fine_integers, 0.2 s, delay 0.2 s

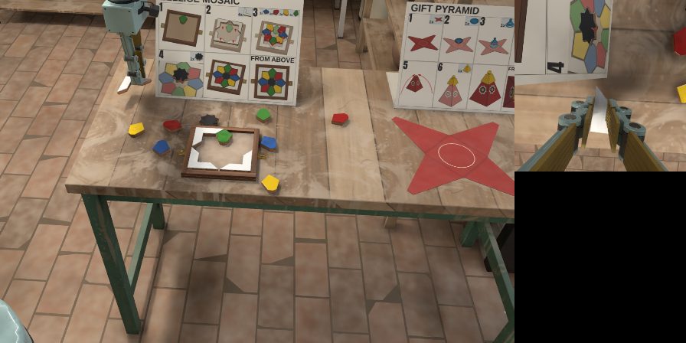R 933 -96 76, 2 0 -100, -100 9 -2, 21. Base. Camera -282 -487 909, 71 2 -70, 5 -100 3
93254,-9639,7646,-21157,23045,-186,2109,0,0,0

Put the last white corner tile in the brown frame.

86830,-15223,7674,-17397,26141,26,0,3,4,2
